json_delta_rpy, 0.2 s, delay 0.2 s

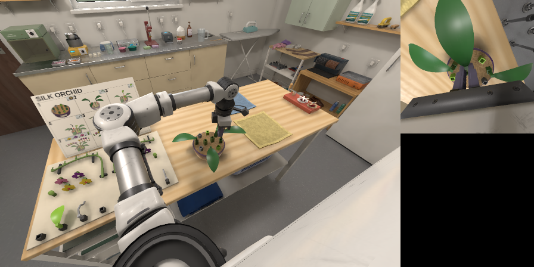R 627 -330 121, 0 1 -100, -92 38 0, 7. Base. Camera 242 -36 606, 62 -31 -72, -45 -89 0

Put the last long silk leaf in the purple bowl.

{"arm": {"position": {"x": 0.1, "y": 0.4, "z": -0.8}, "rotation": {"roll": 0.0, "pitch": 0.1, "yaw": -0.2}, "grip": 0.00}}
